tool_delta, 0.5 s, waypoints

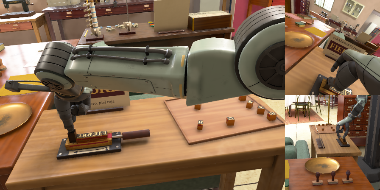R -227 357 509, -19 98 4, -4 -4 100, 7, tips 17 40 147, 20 80 150, 8 53 89, -13 49 79. Camera 1213, -4 49 87, 100 7 0

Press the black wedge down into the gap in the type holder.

R493499528500499500515t506484505i500500500m500500500r500500500
